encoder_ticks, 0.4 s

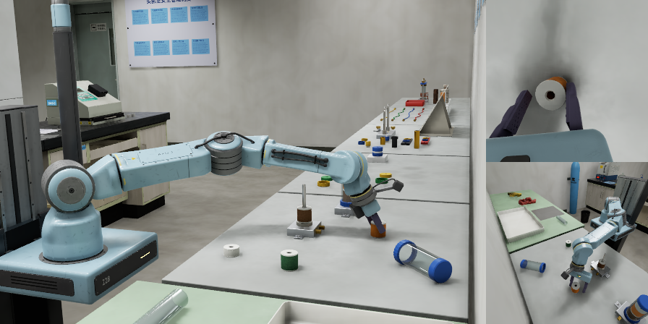R joints 135 -81 112 44 63 66 132, 767 367 31, 41 23 -88, 49 -87 -1, 58. Torso joints 528. Camera 967 -1145 498, -35 92 -18, 93 36 -3
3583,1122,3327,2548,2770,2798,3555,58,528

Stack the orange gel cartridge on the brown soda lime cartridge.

3583,1122,3327,2548,2771,2798,3555,36,527
